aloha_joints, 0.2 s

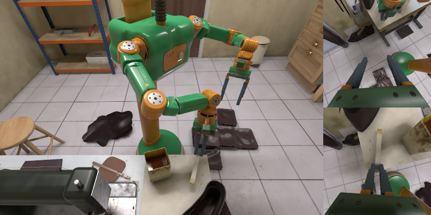R joints 70 23 -90 91 -126 97 134, 404 -144 55, 19 -33 -92, -90 -43 -2, 12. L joints 57 55 -53 115 -94 76 -17, 372 98 156, 17 -49 -86, -94 -34 1, 60. Torso joints 731. Camera 554 -476 647, -52 48 -71, 70 72 -3
[0.994, 0.958, -0.927, 2.013, -1.635, 1.325, -0.303, 0.74, 1.226, 0.402, -1.566, 1.587, -2.194, 1.700, 2.334, 0.15, 0.731]

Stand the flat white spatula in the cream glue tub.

[0.994, 0.958, -0.927, 2.013, -1.635, 1.326, -0.302, 0.74, 1.327, 0.506, -1.460, 1.708, -2.038, 1.796, 2.398, 0.00, 0.731]
